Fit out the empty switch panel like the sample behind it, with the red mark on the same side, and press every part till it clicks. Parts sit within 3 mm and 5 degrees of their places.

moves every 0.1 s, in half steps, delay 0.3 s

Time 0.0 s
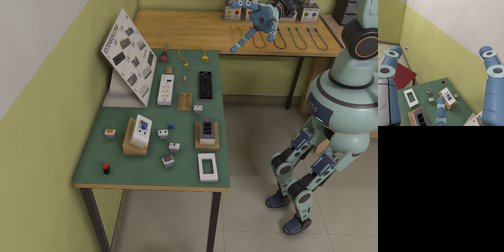C542 R543601466435506424424507565142t500418647i571541647m429541647e643534506

hold
B505501500
B516504500
B531509500
B544512500
B551514500
B552514499
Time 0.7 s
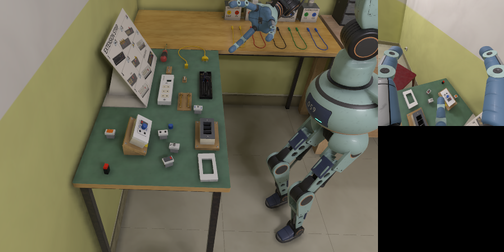C542 R539600463435506424424507565142t500418647i571541647m429541647e638534502

B545512499
B533509500
B518505500
hold
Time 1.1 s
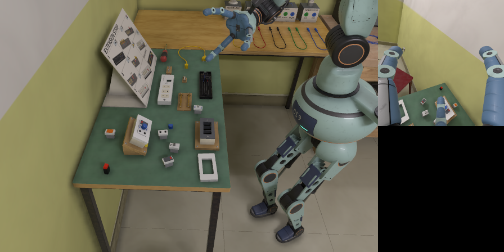C542 R518601449435507424424507565142t500418647i571541647m429541647e619534489

hold
hold
hold
hold
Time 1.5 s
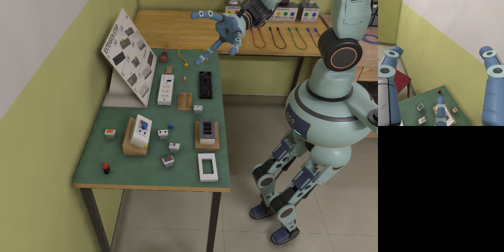C542 R515601447435506424424507565142t500418647i571541647m429541647e615534486

hold
hold
R483500491498496498500t500505500i495497500m505497500
R461502479499490494500t500512500i490494500m510494500
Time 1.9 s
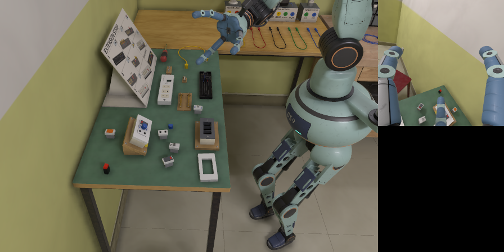C542 R515601447435506424424507565142t500418647i571541647m429541647e616534487

R435510466498484487500t500511500i490494500m510494500
R417516453499480484500t500509499i491495499m509495499
R405532439500476476500t500506500i491495500m509495500
R409548431502474468500t500505500i490495500m510495500
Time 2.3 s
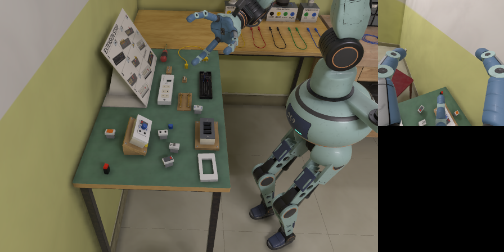C542 R510601444439508421421509561129t500427647i563536647m437536647e611535487

R433574433507474450500t500506500i490494500m510494500
R467594445514476433500t500507500i490494500m510494500
R494606464523482427500t500508500i490494500m510494500
R504608487531492426500t500508500i490494500m510494500
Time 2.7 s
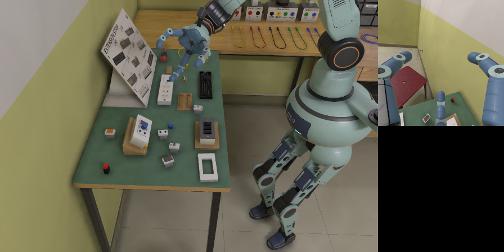C542 R491610430458519411415527546106t500436647i551530647m449530647e589543486

R509608508537504427500t500508500i490494500m510494500
R510606524545512431500t500509500i490494500m510494500
R506604538550520438500t500509500i489494500m511494500
R499604551554528445500t500511500i489494500m511494500
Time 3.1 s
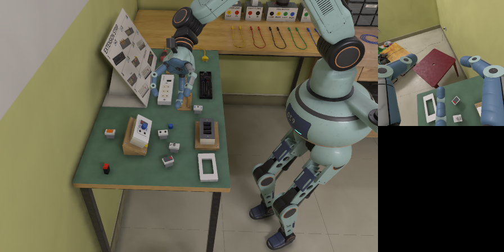C542 R491637425490555417440563549078t500447647i538522647m462522647e570555482

R491600563559536454500t500512500i490495500m510495500
R483596572562542462500t500512500i495497500m505497500
R474588577561548474500t500512500i497498500m503498500
R465584581562552483500t500504499i494496498m506496498
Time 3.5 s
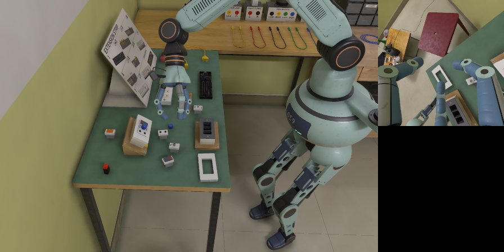C542 R491660436506583445480555581050t500460647i525515647m475515647e562564479

R458572578556550494500t500517494i477486488m523486488
R458560568548544502500t500505499i494497498m506497498
R465540549535534506500t500517494i484491491m516491491
R476526532523522508500t500496503i513508506m487508506
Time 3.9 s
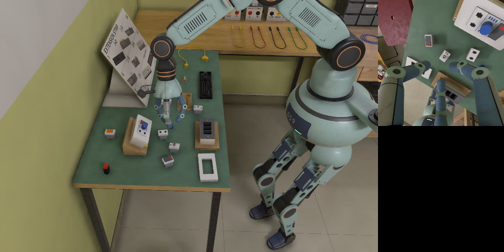C542 R485677452507597478515521597034t500470646i519511646m481511646e556571477

R489512516511510506500
R497504506
R500500500
hold
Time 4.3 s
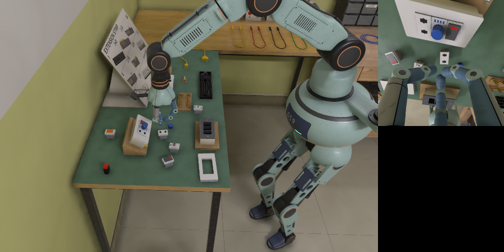C542 R478685463500600499536501593017t500480644i512507643m488507643e552578475

Ri501500500
hold
R502508500
R504524503500502500500
R503540505
R503546505500502500500
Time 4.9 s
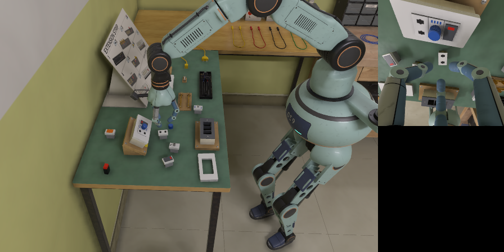C542 R478685463500600500536500593035t500475647i522513647m478513647e552578475

R503544505
R504542503
R502534500
R500524500
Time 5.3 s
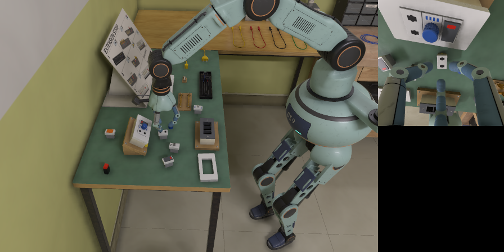C542 R479694464500600500538500593035t500475647i522513647m478513647e549582475

R500514500
hold
hold
hold
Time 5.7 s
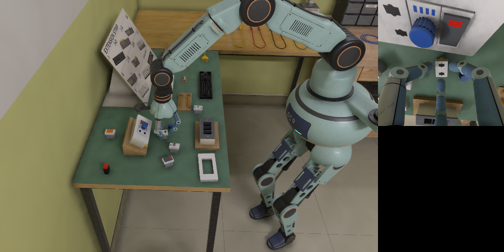C542 R479700464500600500538500593035t500475647i522513647m478513647e548585475

Rt500512500i489494500m511494500
hold
Rt500512500i489494500m511493500
Rt500504497i494495496m505497496
Rt500508494i488491491m511493492
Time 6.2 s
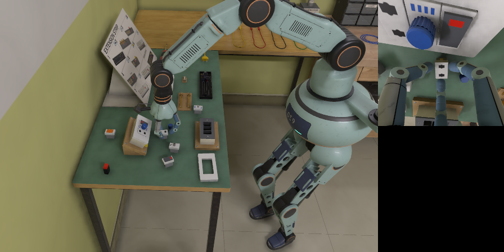C542 R479701464500600500538500593025t500480647i518511648m482510647e548585475

Rt500513491i483488487m516490488
R500492500t500513493i484490490m515492491
R500476500
R504450499500502500500
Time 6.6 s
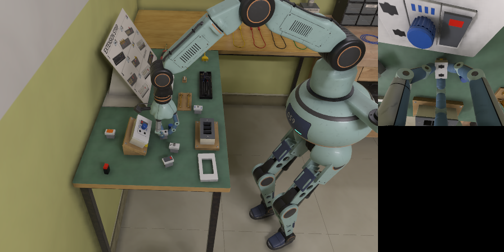C542 R479701464500600500538500593022t500481647i517510647m484509647e548585475

R514424499i485490491
R541422495500506500500
R583446492502510500500
R611470491502514502500
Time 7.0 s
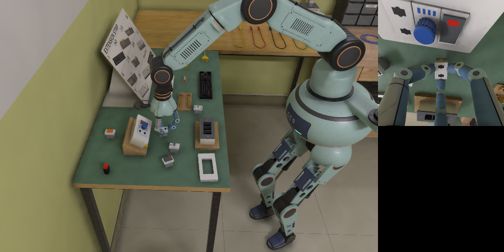C542 R480693464500600500538500592021t500481646i517510646m485509646e551578475

R619488491500514502500
R617498490500514500500
R609502491500512500500i485489491m513493493
R587510493500508500500
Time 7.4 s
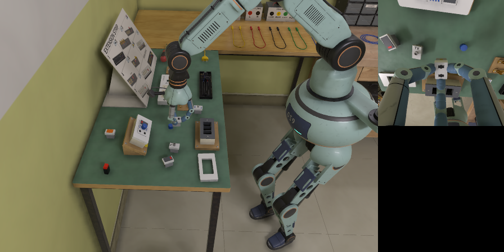C542 R495683462498600500544501590022t500481646i517510646m485509646e562564475

R554520495
R523520498500502498500
hold
R500502500
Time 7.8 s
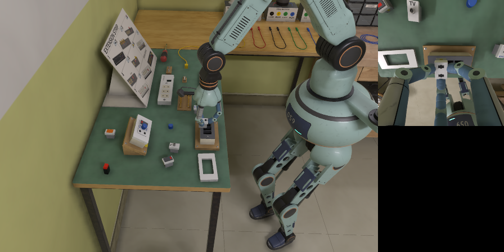C542 R519684460497600500552502585022t500481646i517510646m485509646e574554474

hold
hold
R500502500
R500508502498502500500i485488491
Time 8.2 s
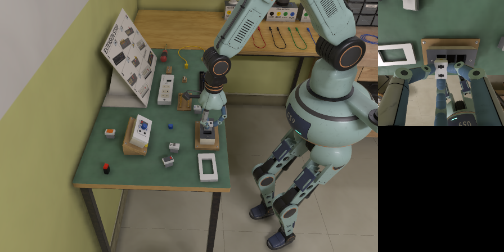C542 R521686460497600500553501585022t500481646i517510646m485509646e573554473

R500510502
R498510500
R500512500
R500512500
R500512500
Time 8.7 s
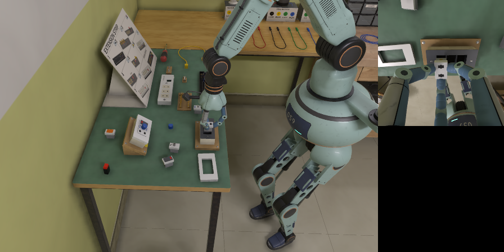C542 R521688460498600500553502584022t500481646i517509646m485509646e572555473

R500512500
R500512500
R500510500
R500510500
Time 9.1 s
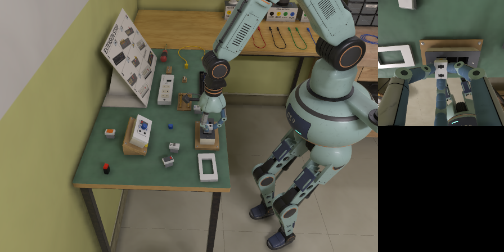C542 R521690460498600500553502584022t500481646i517509646m485509646e571556473

R500512500
R500514500
R500512500
hold
